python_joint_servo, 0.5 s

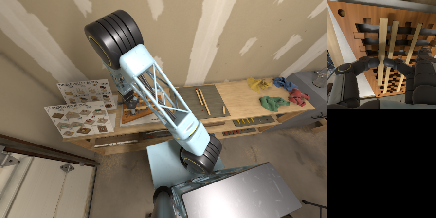R joints -38 42 -9 116 1 15 38, 599 289 89, 15 -3 -99, 98 -13 15, 9, tips 0 -17 158, 30 108 170, 0 15 160, -30 107 171. Torso joints 653. Base. Head -16 57. Camera 7 186 930, 52 -15 -84, -27 -96 0
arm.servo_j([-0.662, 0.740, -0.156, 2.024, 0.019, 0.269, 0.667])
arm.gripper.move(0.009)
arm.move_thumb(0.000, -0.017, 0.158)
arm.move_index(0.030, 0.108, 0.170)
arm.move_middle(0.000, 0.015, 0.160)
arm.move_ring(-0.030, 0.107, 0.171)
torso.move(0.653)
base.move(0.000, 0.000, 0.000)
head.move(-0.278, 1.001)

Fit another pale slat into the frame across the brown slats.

arm.servo_j([-0.657, 0.759, -0.149, 2.024, 0.024, 0.240, 0.666])
arm.gripper.move(0.000)
arm.move_thumb(0.000, -0.015, 0.156)
arm.move_index(0.030, 0.114, 0.165)
arm.move_middle(0.000, 0.010, 0.158)
